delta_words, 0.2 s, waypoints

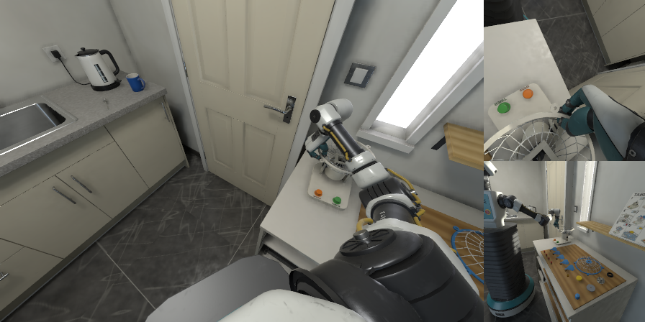R 340 542 507, 54 84 -2, -83 54 10, 0, tips 16 40 123, 24 48 125, 7 45 125, -11 43 56, -22 42 51. Base. Head -26 47. Camera 705, 0 74 67, 100 0 0

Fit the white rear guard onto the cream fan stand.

R right 1 down 22 near 1 cw 2 tipleft 2 open 1t501514495i497493497m498493496r500500500l501500500 B500500500
